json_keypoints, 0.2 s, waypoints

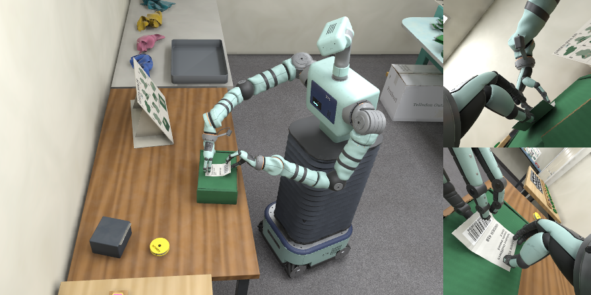R 654 1 97, 0 0 -100, 58 81 0, 36, tips 13 15 104, 18 64 105, 3 63 106. L 583 34 131, 81 -36 -47, -43 19 -88, 23, tips 13 -4 106, 17 -37 103, 3 -42 104. Base. Camera 1190 1162 1292, -35 -68 -65, -91 42 4
{"right": {"points": [654.0, 0.5, 216.6, 638.0, -21.9, 96.6, 670.4, 23.3, 96.7], "thumb": [12.7, 15.4, 104.2], "index": [17.9, 63.9, 105.3], "middle": [2.8, 63.5, 105.8]}, "left": {"points": [485.9, 77.5, 186.6, 573.7, 38.4, 111.6, 591.9, 30.2, 149.4], "thumb": [12.8, -4.4, 106.3], "index": [17.5, -37.1, 103.4], "middle": [3.5, -42.5, 103.8]}, "base": [0.0, 0.0, 0.000]}

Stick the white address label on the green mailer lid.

{"right": {"points": [634.5, 10.1, 224.9, 618.2, -12.4, 104.9, 650.7, 32.9, 104.9], "thumb": [12.9, 15.2, 104.3], "index": [18.0, 63.6, 105.3], "middle": [2.6, 63.5, 105.9]}, "left": {"points": [485.8, 77.4, 186.7, 573.6, 38.5, 111.5, 591.9, 30.2, 149.6], "thumb": [12.9, -4.5, 106.3], "index": [17.5, -36.9, 103.3], "middle": [3.5, -43.0, 103.8]}, "base": [-0.1, -0.2, 0.000]}
